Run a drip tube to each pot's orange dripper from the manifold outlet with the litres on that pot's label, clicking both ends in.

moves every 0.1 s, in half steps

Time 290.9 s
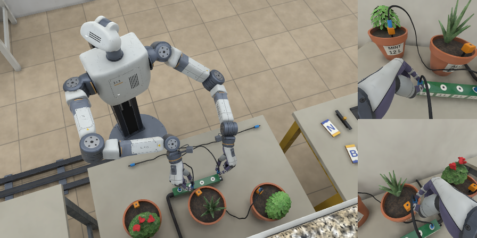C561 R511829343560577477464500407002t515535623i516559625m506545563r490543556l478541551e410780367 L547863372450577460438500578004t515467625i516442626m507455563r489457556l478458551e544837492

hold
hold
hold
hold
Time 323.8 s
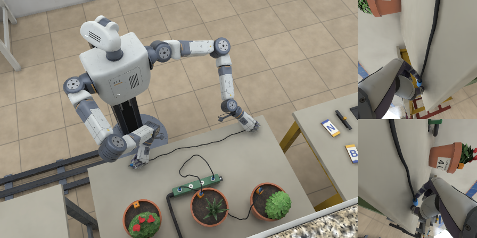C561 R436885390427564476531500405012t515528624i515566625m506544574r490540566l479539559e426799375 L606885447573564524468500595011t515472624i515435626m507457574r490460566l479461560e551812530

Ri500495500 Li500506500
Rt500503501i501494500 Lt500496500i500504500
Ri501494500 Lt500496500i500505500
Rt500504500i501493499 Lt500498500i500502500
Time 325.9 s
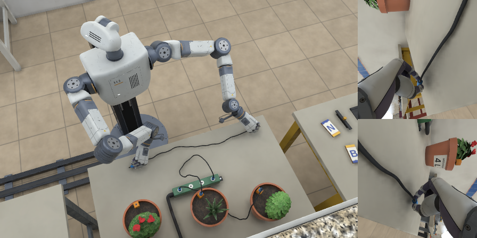C561 R436882387434572478526495404002t512535624i517558626m507545563r490541557l478541552e422796373 L605880442566572522462506592004t515467624i516442625m507455563r490457557l478458551e552812529

R505462468496514466500t506512496i499487495 L479460453474482523500
R503458464496516466500t506511497i502489496r500501499 L467460448473482525500
R504456460496516466500t504511497r500501499 L458462447473482525500
R503454457496516463500t502512497 L447464445473482525500
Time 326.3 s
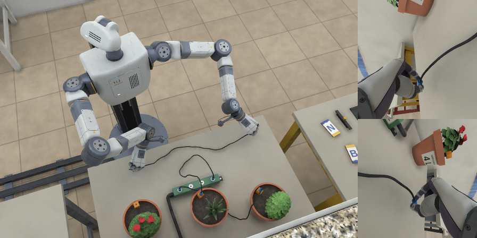C561 R438874379451586483514488402004t517533625i516558626m507545563r490543556l478542551e411788367 L598873432550585515449515585004t515467624i516442625m507455563r490457556l478458551e552813526

R502452456496514463500t500512497 L441466443474482523500
R502448453494514465500 L432468441474482523500
R502446448494514465500e426458485 L425470441473482525500
R501444447494516465500e425456489 L419474441473482525500e500522464
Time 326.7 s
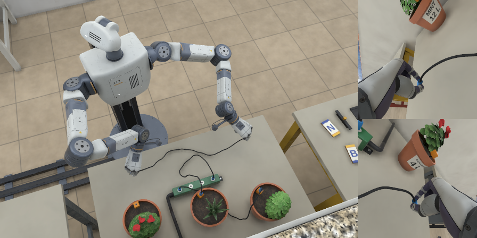C561 R439864370472595483500483401004t516533625i516558626m507545563r490543556l478542551e397780363 L583867419534594503436520574004t515467624i516442625m507455563r490457556l478458551e553817520

R501442444496516463500e419460492 L415476440473482525500e498524460
R501440444496516463500e417466496 L411478438473482525500e493528454
R499442443496514463500e417474498 L409482438473482525500e490538449
R499442443494514465500e421478504 L409484438474482523500e487542446
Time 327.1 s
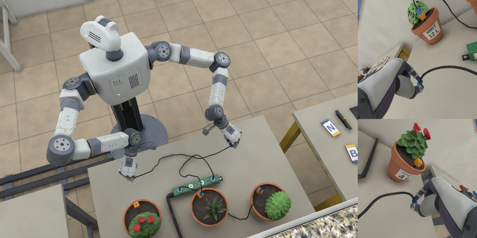C561 R440852359495598483485482403004t516533625i516558626m507545563r490543556l478542551e381773362 L565863407518598489424522562004t515467624i516442625m507455563r490457556l478458551e552822512

R498444445494514465500e422484505 L410486439474482523500e483546444
R498446445494514465500e427488509 L413488439473482525500e478546444
R496448446496516463500 L416492442473482525500e474546446
R497450449496516463500 L421494442473482525500e470546448
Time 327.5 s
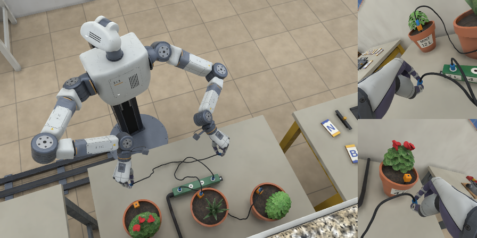C561 R441841348517596479471484406004t516533625i516558626m507545563r490543556l478542551e366770363 L547861394505596472414518548004t515466624i516442625m507455563r490457556l478458551e548831500

R496456453497514465500 L425498446473482525500t502490497e467546451
R497460455494514465500 L434500448473482525500e465544454
R496464456494516465500 L441504449473482525500e462542457
R497468459496516463500 L450506448474482523500e461540462
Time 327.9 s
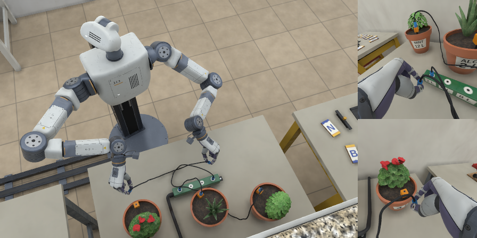C561 R441834340534590474460489409004t516533625i516558626m507545563r490543556l478542551e356771365 L535861384495590457407512535004t515466624i516441625m507455563r490457556l478458551e541840491

R495474461497514465500 L457510448474482523500e459538465
R496482466495512468500 L469512452475484521500e463534473
R497488472495512473500 L478514460478486518500e469528481
R498496483498508480500 L489510471484490513500
